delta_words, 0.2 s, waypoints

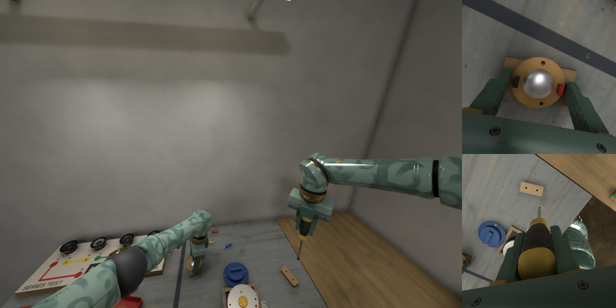R 235 393 379, 2 100 2, 81 0 -58, 29. L -159 658 460, -20 98 -6, -36 -2 93, 67. Base. Camera 688, 0 35 94, 100 0 0

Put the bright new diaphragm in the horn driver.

R right 0 tipaway 0 close 29 L right 1 tipaway 0 B500500500
